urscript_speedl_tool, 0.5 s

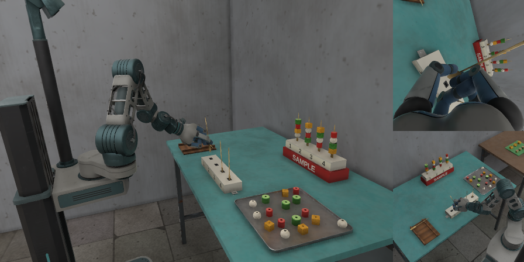R 30 437 1225, 79 53 30, 51 -31 -80, 7, tips 0 -14 158, -13 0 133, 0 12 157, 23 0 98. Base. Camera 574, -2 29 96, 100 6 0

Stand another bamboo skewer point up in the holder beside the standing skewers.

speedl(in_tool([-0.079, 0.086, 0.038, -0.13, 0.15, 0.76]), a=5)
rq_move(255)
set_thumb([0.000, 0.000, 0.000])
set_index([0.000, 0.000, 0.000])
set_middle([0.000, 0.000, 0.000])
set_ring([0.000, 0.000, 0.000])
set_base([0.000, 0.000, 0.000])
